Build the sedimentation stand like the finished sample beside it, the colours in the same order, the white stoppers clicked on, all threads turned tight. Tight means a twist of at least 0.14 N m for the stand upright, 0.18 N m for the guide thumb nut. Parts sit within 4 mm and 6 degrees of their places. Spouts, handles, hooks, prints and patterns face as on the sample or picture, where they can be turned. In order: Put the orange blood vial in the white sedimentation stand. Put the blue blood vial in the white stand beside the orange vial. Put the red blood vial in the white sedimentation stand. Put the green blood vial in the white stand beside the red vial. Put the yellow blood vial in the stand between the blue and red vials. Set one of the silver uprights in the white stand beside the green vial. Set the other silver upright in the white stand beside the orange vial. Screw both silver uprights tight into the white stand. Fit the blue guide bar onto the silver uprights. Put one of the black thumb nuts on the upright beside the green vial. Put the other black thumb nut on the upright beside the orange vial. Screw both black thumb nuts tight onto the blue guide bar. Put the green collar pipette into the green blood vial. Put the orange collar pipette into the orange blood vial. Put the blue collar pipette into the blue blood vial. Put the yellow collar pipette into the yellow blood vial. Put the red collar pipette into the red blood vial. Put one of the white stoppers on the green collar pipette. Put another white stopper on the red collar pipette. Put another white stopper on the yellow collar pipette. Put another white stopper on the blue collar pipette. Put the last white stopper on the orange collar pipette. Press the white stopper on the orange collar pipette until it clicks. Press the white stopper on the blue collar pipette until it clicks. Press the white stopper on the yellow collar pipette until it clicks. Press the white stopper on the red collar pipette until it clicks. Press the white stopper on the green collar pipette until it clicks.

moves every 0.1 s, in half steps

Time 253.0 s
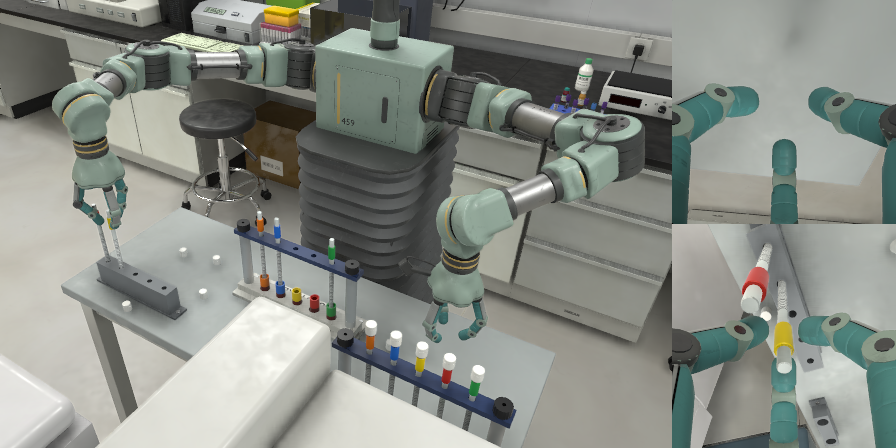C535 R386661489500600500599500515024t500480646i517510646m483510646e397605559 L552683433500600500487500599038t500527646i523486647m476487646e615604460

hold
Ri497498500
Rt500504500i496498500m504498500
Rm504498500
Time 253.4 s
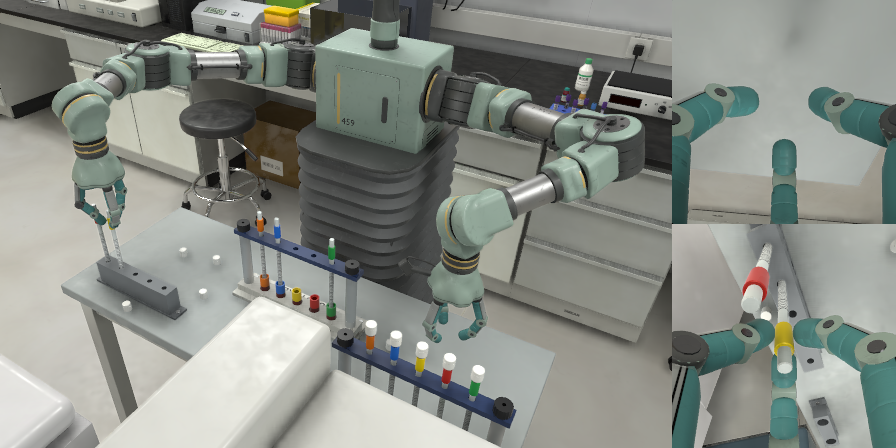C535 R386661489500600500599500515016t500484646i514508646m486508646e397605559 L552683433500600500487500599038t500527646i523486647m476487646e615604460

Rt500504500i496498500m504498500
Rt500504500i496498500m504497500
Rt500499500i500499500m501499500
Rt500502498i496497497m505497497
Rt500506496i492495494m509495494
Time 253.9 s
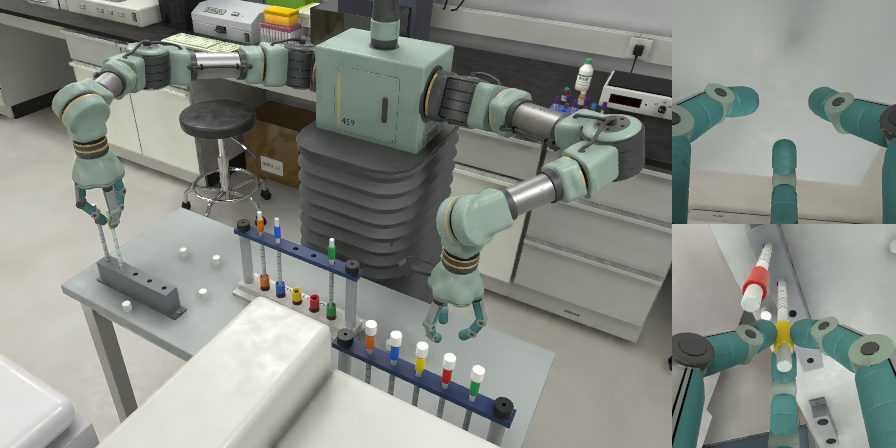C535 R386661489500600500599500515011t500486646i512506647m489506647e397605559 L552683433500600500487500599038t500527646i523486647m476487646e615604460

Rt500509496i489495494m511494493
hold
R501494504m509495495
R501486504t500507497
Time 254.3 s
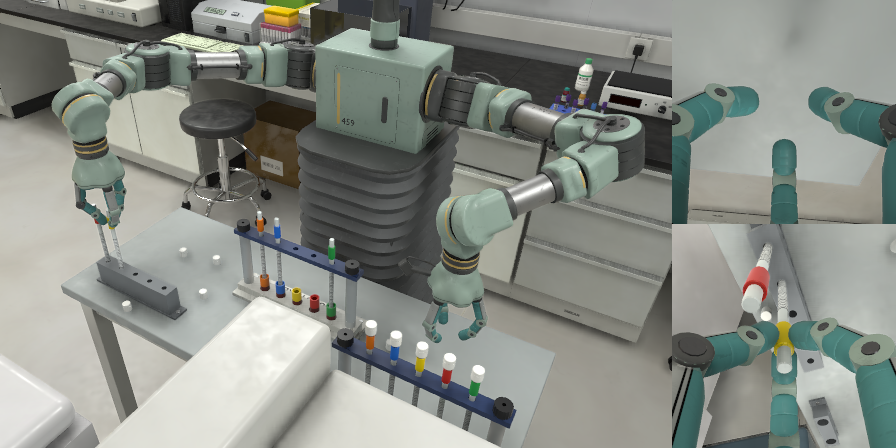C535 R386661489500600500599500515008t500488646i511506646m490506646e397605559 L552683433500600500487500599038t500527646i523486647m476487646e615604460

R501470504
R501450502
R502420501
R504390501
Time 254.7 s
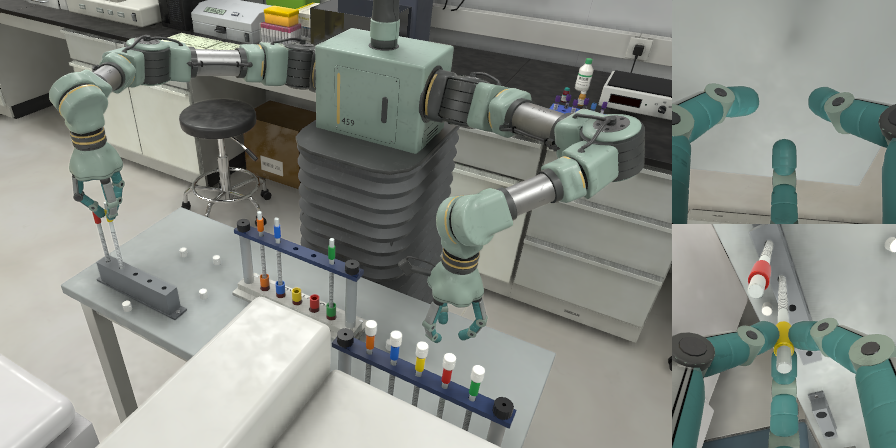C535 R386655489500600500599500515008t500488646i510506646m490506646e398601559 L552683433500600500487500599038t500527646i523486647m476487646e615604460

R515370494
R532362482
R556370469
R577384459
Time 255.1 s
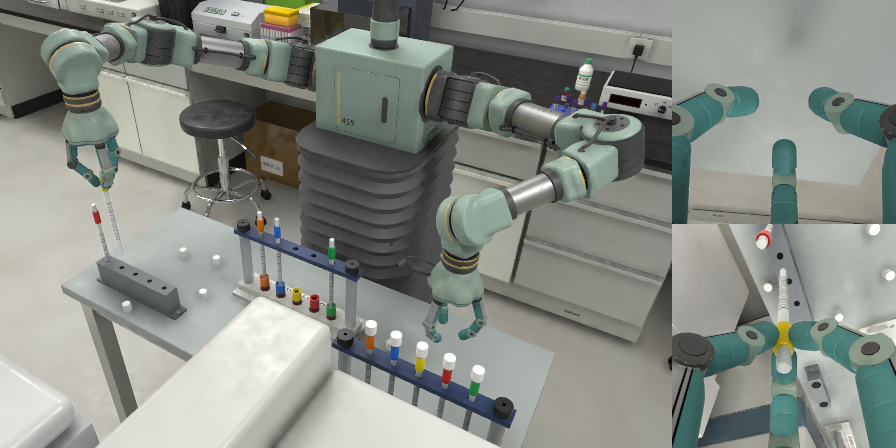C535 R390635486500600500599500515008t500488646i510506646m490506646e403589555 L552683433500600500487500599038t500527646i523486647m476487646e615604460

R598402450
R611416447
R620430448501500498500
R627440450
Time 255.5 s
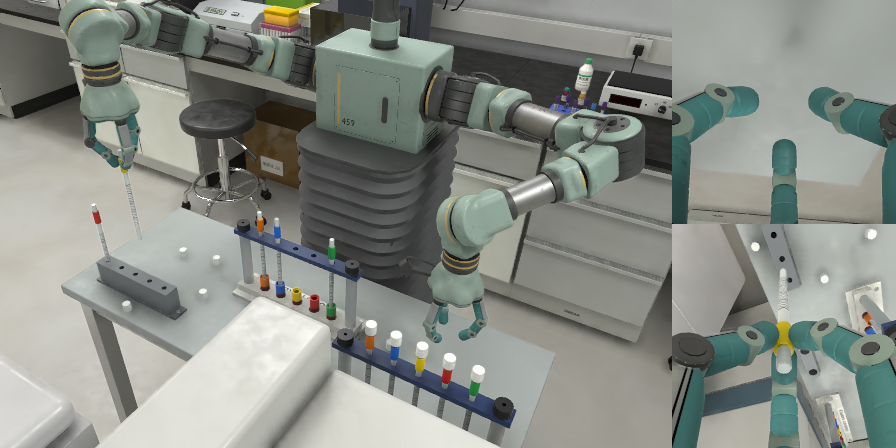C535 R406621478500600500599500515008t500488646i510506646m490506646e413580546 L552683433500600500487500599038t500527646i523486647m476487646e615604460

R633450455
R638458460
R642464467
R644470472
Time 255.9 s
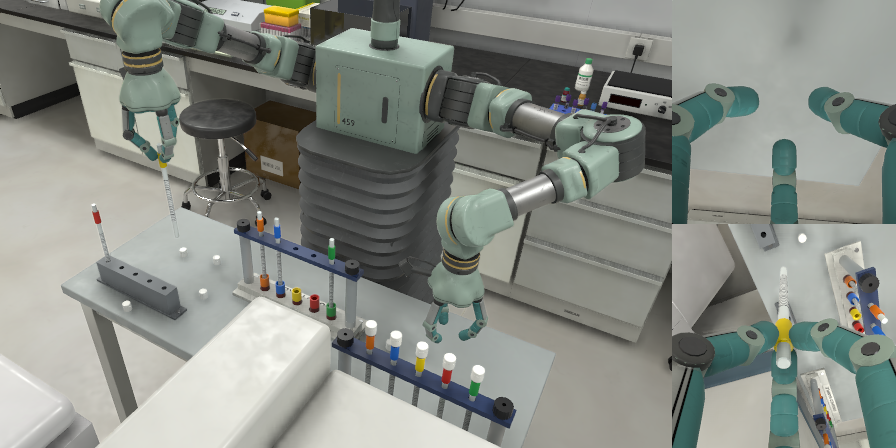C535 R427613471501600501599499515004t500489645i508506645m492505645e423575539 L552683433500600500487500599038t500527646i523486647m476487646e615604460

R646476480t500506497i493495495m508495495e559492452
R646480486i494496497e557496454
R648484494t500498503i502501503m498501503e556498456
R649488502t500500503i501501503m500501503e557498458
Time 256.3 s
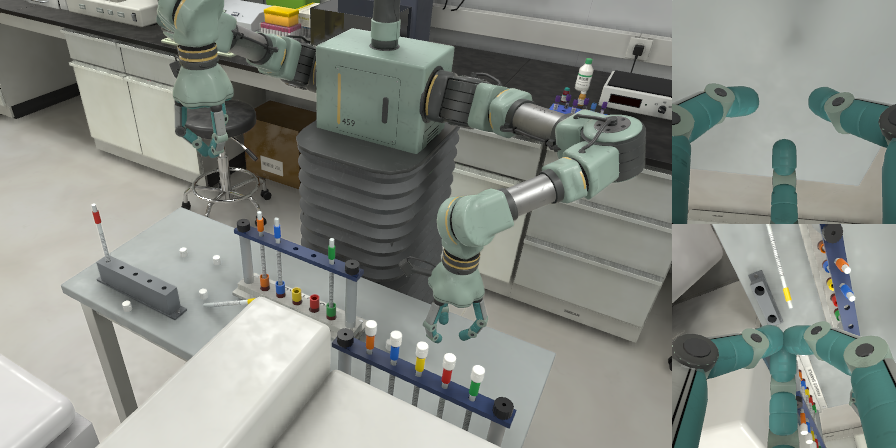C535 R450610468500600501599499515000t500491645i507504644m493503644e431573532 L552683433500600500487500599038t500527646i523486647m476487646e615604460

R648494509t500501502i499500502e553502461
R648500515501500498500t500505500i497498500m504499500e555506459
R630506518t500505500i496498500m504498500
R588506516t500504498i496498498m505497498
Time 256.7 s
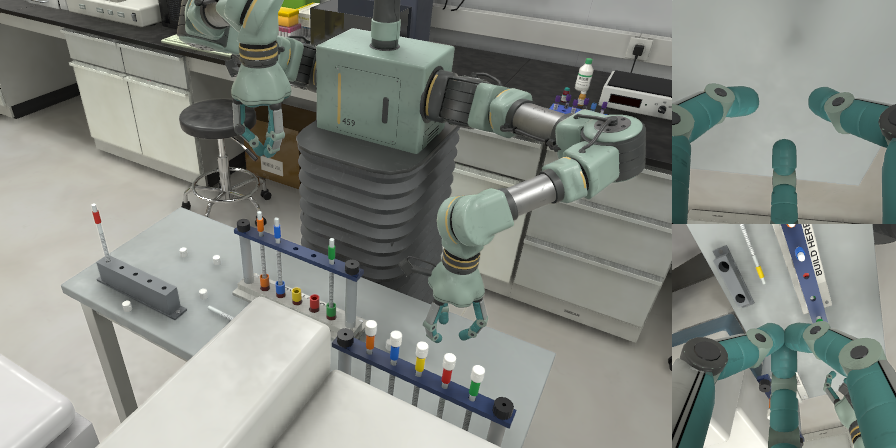C535 R473610469501600501599499515000t500492648i507504647m493504647e439573527 L552683433500600500487500599038t500527646i523486647m476487646e615604460

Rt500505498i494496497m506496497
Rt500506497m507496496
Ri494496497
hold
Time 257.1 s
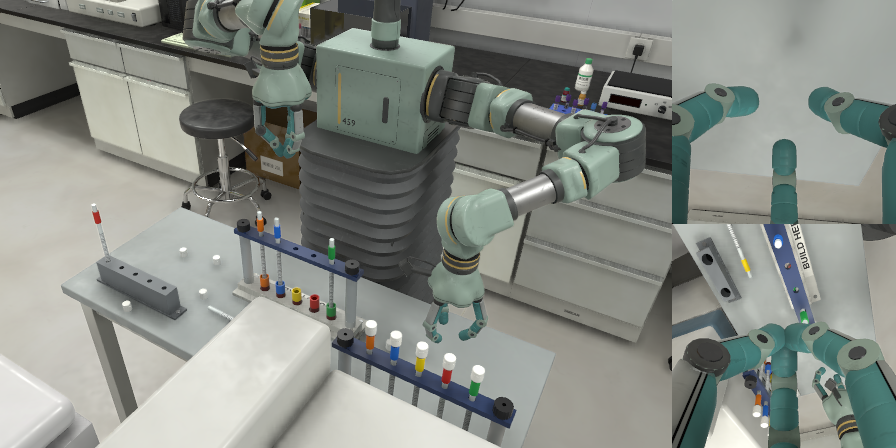C535 R479611470501600501599498515000t500493647i507504647m494504648e441574525 L552683433500600500487500599038t500527646i523486647m476487646e615603460

hold
R496506501t500501498i497498497m503498497
R490516501500498500500t500491499i507504499m493504499
R476538497500492500500t500482499i515509499m484509499
